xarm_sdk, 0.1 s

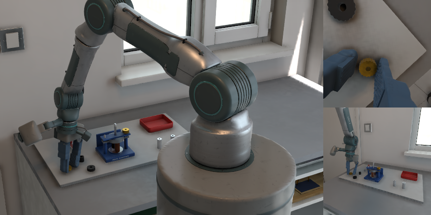R 577 237 28, -7 13 -99, -45 88 15, 28. Base. Camera -915 680 977, 80 -43 -43, -47 -88 1
arm.set_servo_cartesian([577.3, 237.2, 28.0, 171.6, -0.1, -152.8])
arm.set_gripper_position(268)
base.move(0.0, 0.0, 0.0)

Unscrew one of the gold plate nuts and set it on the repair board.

arm.set_servo_cartesian([577.3, 237.2, 27.7, 171.7, -0.1, -152.8])
arm.set_gripper_position(304)
base.move(0.2, 0.1, 0.0)
